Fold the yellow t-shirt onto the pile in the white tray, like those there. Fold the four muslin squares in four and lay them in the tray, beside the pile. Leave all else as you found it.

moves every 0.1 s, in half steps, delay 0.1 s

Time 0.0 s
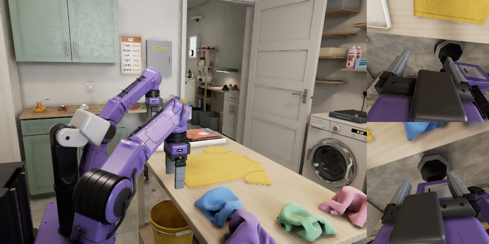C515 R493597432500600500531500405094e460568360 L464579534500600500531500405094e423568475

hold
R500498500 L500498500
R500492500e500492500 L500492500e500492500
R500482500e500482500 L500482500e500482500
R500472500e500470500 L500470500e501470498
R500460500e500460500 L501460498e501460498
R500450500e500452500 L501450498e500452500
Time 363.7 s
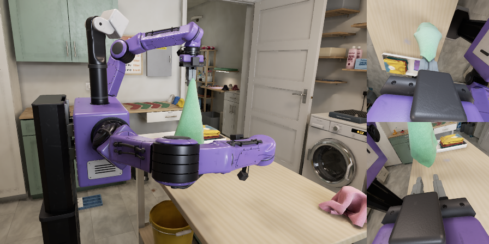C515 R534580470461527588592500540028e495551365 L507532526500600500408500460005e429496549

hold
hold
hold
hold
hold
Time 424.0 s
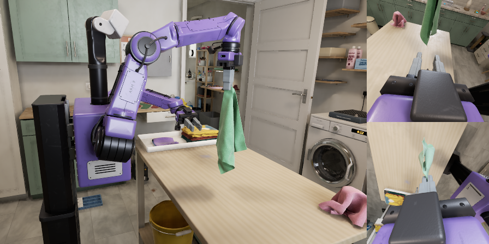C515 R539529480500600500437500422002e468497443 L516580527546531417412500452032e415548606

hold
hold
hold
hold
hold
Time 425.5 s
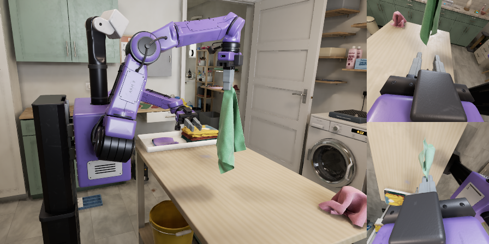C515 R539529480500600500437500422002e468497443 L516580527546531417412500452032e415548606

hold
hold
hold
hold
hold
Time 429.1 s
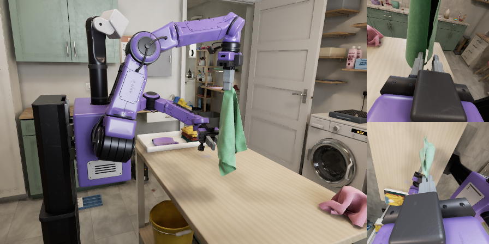C515 R539529480500600500437500422002e467497443 L535587485526517405404500474026e456559587

hold
hold
hold
hold
hold
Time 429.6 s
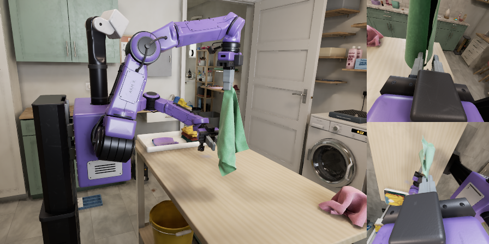C515 R539529480500600500437500422002e467497443 L535587485526517405404500474026e456559587

hold
hold
hold
hold
hold
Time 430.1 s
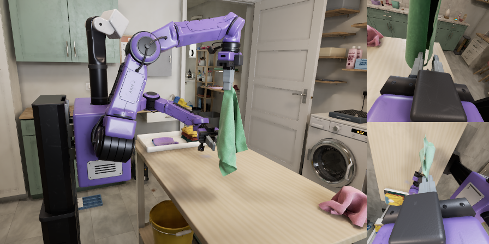C515 R539529480500600500437500422002e467497443 L535587485526517405404500474026e456559587

hold
hold
hold
hold
hold
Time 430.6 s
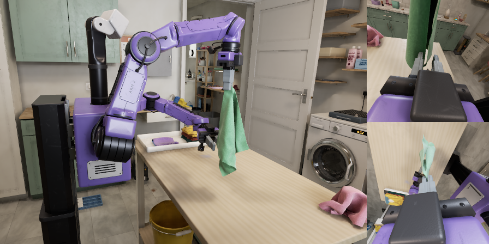C515 R539529480500600500437500422002e467497443 L535587485526517405404500474026e456559587

hold
hold
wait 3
L500500500500500500474
hold
hold
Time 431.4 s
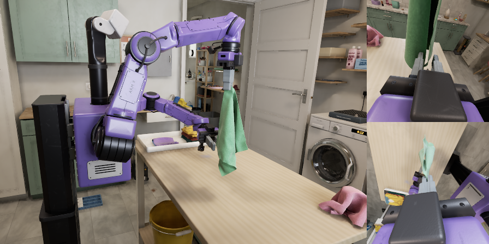C515 R539529480500600500437500422002e467497443 L535587485526517405404500474012e456559587

hold
hold
hold
hold
hold
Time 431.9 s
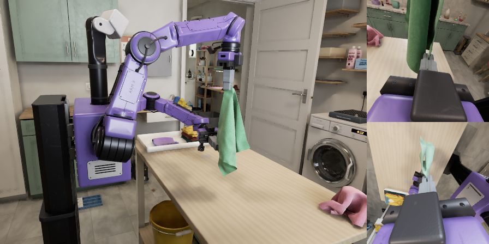C515 R539529480500600500437500422002e467497443 L535587485526517405404500474002e456559587

R499504497508502503500 L496496507506498502500
R496508494513506506500 L490494516513498505500
R492516491523512512500 L481488531523496506500
R489520490528516516500 L473484542533494509500
R485526488533518520500e487488470 L465480552538494511500
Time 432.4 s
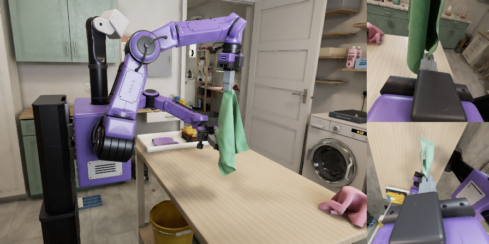C515 R539530479497600505435502424002e467496441 L534587487527523406404500472002e454554588

R481530487535518521500e471498517 L460476556540492514500
R481532487537518521500e463508553 L455472563542492514500
R480530491538518519500e465512560 L452470566542492514500
R480526495537518521500e479508537 L452470566542494514500
R479526495536516523500e491504514 L453470562542494514500
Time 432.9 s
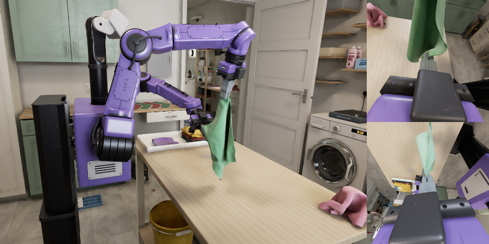C515 R535537477485593533425511435002e461496445 L525581499528551419406500467002e441527587

R478528497536514525500e497500501 L452468560543496517500
R475530500535514527500e501500498 L451464562543494517500
R472530507533514528500e500500500 L446460566544494519500
R466530512533514528500e499500504 L443458567543494517500
R465530516533514528500e499500504 L441458567543494517500
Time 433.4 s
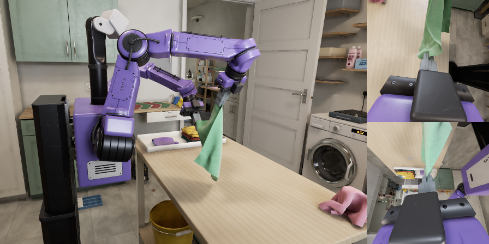C515 R531542477475580554417512445002e461496446 L517575510525572435407500464002e430513581

R463530515535514527500e499500504 L443460563543496517500e442450459
R463530515535512527500e499500502 L441464560544496519500e450462466
R461530514535512527500e500500500 L443466556544496519500e460474476
R457530519535508527500e503500497 L440466558542496519500e463486490
R450532521537506528500e504498493 L436466556542498519500e468494500
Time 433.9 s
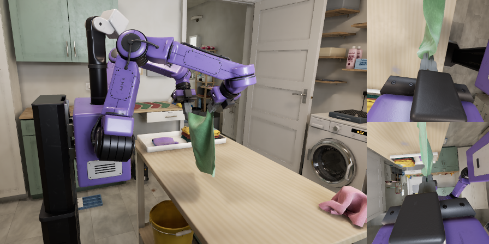C515 R523549480467557575411507456002e461496446 L504567524516591462408500460002e417503574

R445532525538504526500e508498488 L432468555542500519500e472500507
R442532527538504526500 L434470551542500519500e478502509
R447528526535502522500 L439474542538500517500e485502507
R452524524531502521500 L448478535533500515500e490502505
R462518519524502517500 L457486526527500514500e495502502
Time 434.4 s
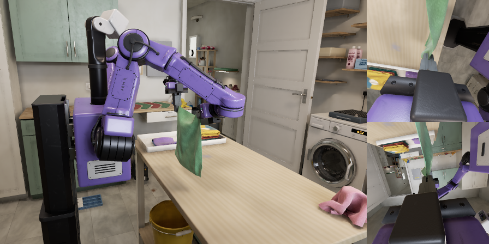C515 R513555485462532587409502459002e462495444 L492561533507599486408500460002e412503576

R470514515519502513500 L468490519520500509500e497500501
R480508510 L479494512513500506500
hold
R497500501502500501500
R500500500 L500500500502500501500
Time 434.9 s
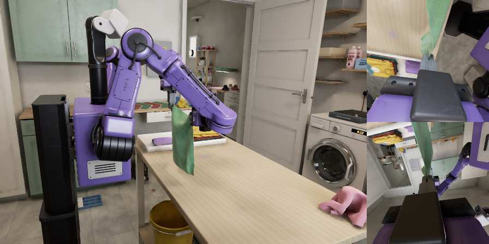C515 R507557488461518590408500460002e464495442 L486559537500600499408500460002e411503576

hold
hold
hold
hold
hold
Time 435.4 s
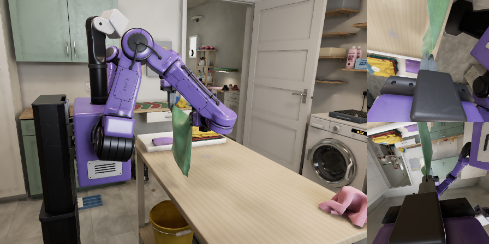C515 R507557488461517590408500460002e464495442 L486559537500600500408500460002e412503576

hold
hold
hold
hold
hold
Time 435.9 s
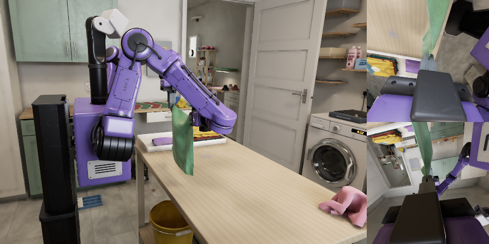C515 R507557488461517590408500460002e464495442 L486559537500600500408500460002e412503576

hold
hold
hold
hold
hold
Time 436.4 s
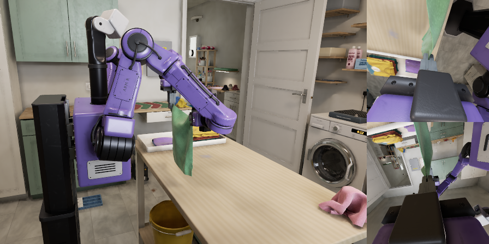C515 R507557488461517590408500460002e464495442 L486559537500600500408500460002e412503576

hold
hold
hold
hold
hold
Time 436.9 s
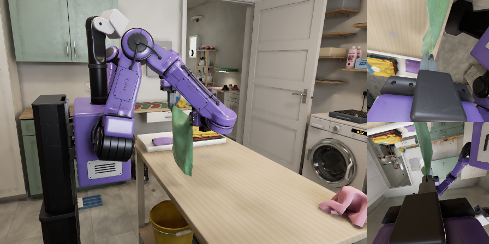C515 R507557488461517590408500460002e464495442 L486559537500600500408500460002e412503576

hold
R501510496499500502500 L500510500499500502500e506508508
R505522491499500504500 L499522502499500504500e513516517
R510542489497500508500 L502540505497500508500e526526528
R517554489496500511500 L508552507496500511500e539534534
R528556499493502514500 L521554513493500514500e554536533
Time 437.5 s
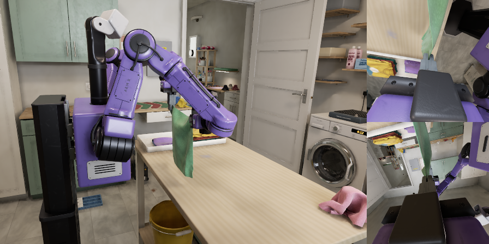C515 R508560487460517590408499460002e467496442 L486562537499600500408498460002e413505578

R539550509492506516500 L536550519492500516500e560534523
R549540519490506516500 L547540523492500516500e564526509
R554534523490508516500 L554536523493500514500
R555530523491508514500 L557530524494498513500
R557528526494510513500 L557528524495500513500
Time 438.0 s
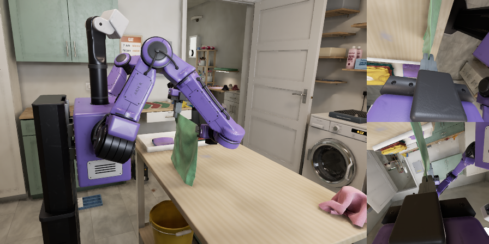C515 R517570489461518590408486463002e480502445 L494572541487599494409486461002e427512581

R559526526494510511500e540528512 L559526526496500511500
R560526527495510509500e540530514 L560526527497500509500
R560526527493510508500e537532515 L560526527496500507500
R560526527496510507500e538532513 L560528527496500505500
R560530527497508503500e538534513 L559530526
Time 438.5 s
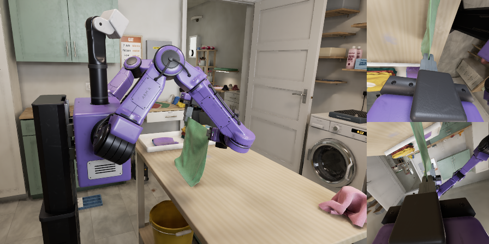C515 R528576494465519592408478469002e488508447 L506577546479597491411477461002e439516579

R559532526498508499500e540536514 L559532526
R559534525498508499500e538538513 L559536526
R559536525499508497500e538540513 L559536526
R557538526499508497500e536542512 L557538526
R557538526499508497500e536544512 L557538524501500496500
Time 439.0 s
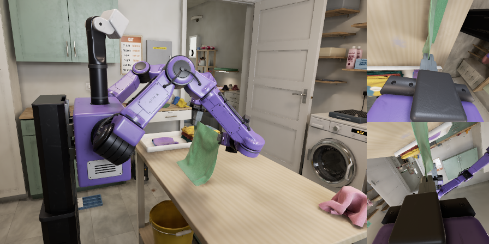C515 R539582499469520593406477473002e495514449 L517583551478597490411476461002e448521576

R557538526499508496500e534546512 L555540523504500495500
R557540526502506494500e535548510 L555540523504500493500
R555540525503506491500e537548502 L555540523506500489500
R555542523505506487500e539546492 L557540526505500487500
R555542523505506485500e539550492 L555542525505500485500
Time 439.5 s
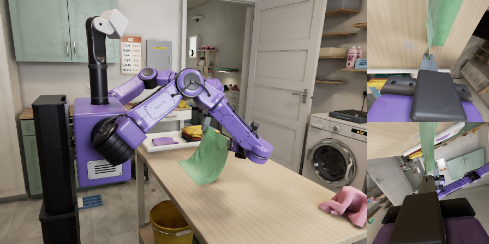C515 R551590504473520594405480477002e502523451 L528591556481598492410479461002e456528573

R554542523505506485500e535554497 L553542524507500486500
R550538521505504487500e529554502 L550538521507500486500
R542534519504504489500e527550503 L544534519506500487500
R535528514503504491500e518540502 L535526516504498489500
R524522510503504492500e514530503 L526520511
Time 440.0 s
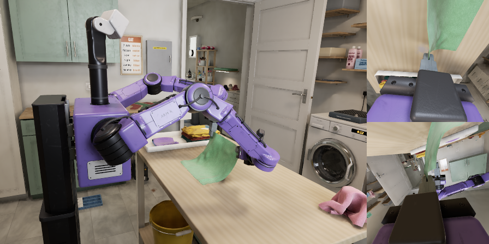C515 R562598509477519595403490479002e510535450 L539600561490599496409490460002e462535571

R514512507e509520503 L515512505502500494500
hold
hold
R500500500501500498500
hold
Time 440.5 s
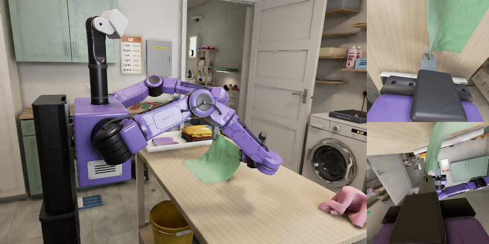C515 R565600510479519596402493480002e511538451 L542602562494600497409493460002e462537571

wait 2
Re505496487
Re512492464
Re521488439
Re524490424 L500500500
R501498498500500500500e525496415
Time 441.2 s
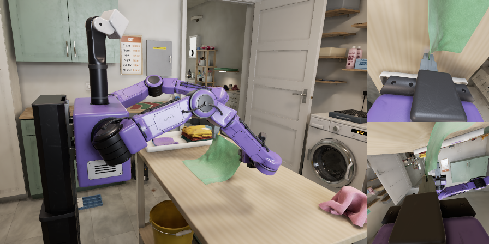C515 R565601510479518596402493480002e514536443 L542602562494600497409493460002e462536571

Re524504413
Re522510412
Re521518414
Re518526415
R501500498501500498500e516532423
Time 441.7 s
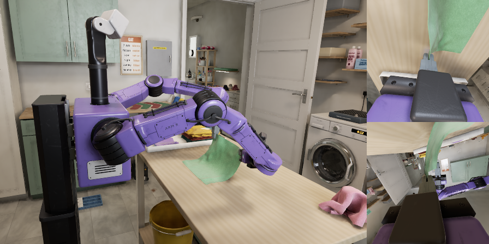C515 R564601510479518596402493480002e518539426 L542602562494600497409493460002e462536571

R498500495503496492500e511530443 L497502501502500494500
R493500496503492486500 L496502501505500491500
R486502493505486479500 L489504502508500484500
R479504493507482473500 L483506500510502478500
R474506491511478468500 L479508499511502474500
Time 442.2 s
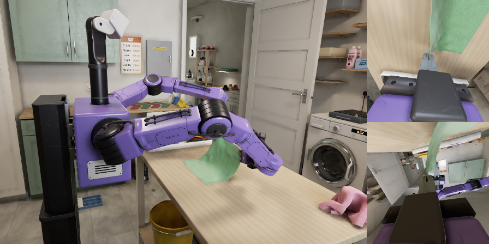C515 R564601510476518595403499476002e519543419 L541602562497600500408498460002e460534572

R472506490512476466500 L478508497510502472500
R470506490512474466500 L477508494510502472500
R468508487512476466500 L475510493512502472500
R468508487510476465500 L474510491511502474500
R467510486508476465500 L470508488510502476500
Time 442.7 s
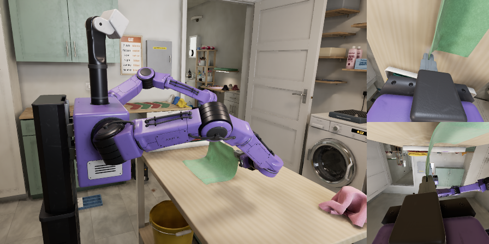C515 R558602508466518592410523462002e520544418 L537604562516598507409518462002e450527579

R467508486506476464500 L469508485508502477500
R465510486505476461500 L465508486507502479500
R463510485505478461500 L463510485507502479500
R461510484504478463500 L459510484509500480500
R461512484504478463500 L460510482509500480500
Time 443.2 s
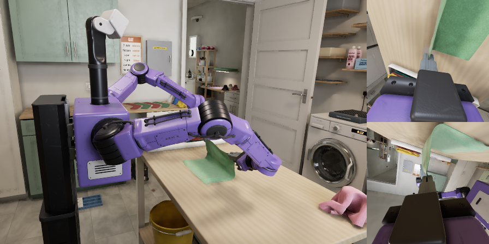C515 R551604505456524587426546450002e519543418 L531606559532594513413534464002e442521582

R462512483504476463500 L460510482509500480500
R463516483502478463500 L462512483509500480500
R465516486502478463500 L463514485510500478500
R465520486501482460500 L465518486510500478500
R465524486499482460500 L465522486510500476500
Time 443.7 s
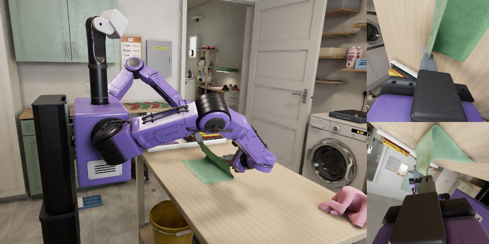C515 R543607502451535580451565442002e517537417 L522609556546586520420550467002e436514579

R465530486500484458500 L465528486510500476500
R467532486499486460500 L467530486510500476500
R468534487500486458500 L467532485508500475500
R470536488497486459500 L471532486508500475500
R470536488498486457500 L473532486508502475500
